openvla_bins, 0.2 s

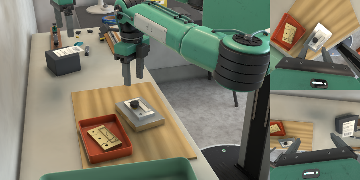R -239 -209 1160, 3 88 47, -47 -40 78, 110. L -4 -36 1029, 3 88 47, 62 -39 69, 50. Camera 604, -3 -88 -47

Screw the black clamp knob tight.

done
